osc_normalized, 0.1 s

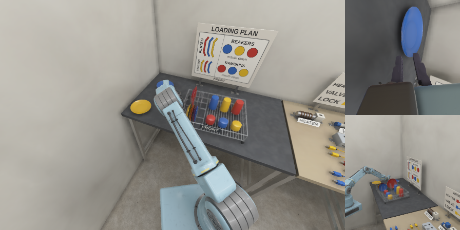R 865 129 48, 83 1 -57, 57 0 83, 21. Base. Camera 19 176 679, 67 -8 -73, -11 -99 0

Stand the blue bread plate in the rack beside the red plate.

[0.001, -0.001, -0.003, 0.000, 0.000, 0.000, 0.42, 0.000, 0.000, 0.000]
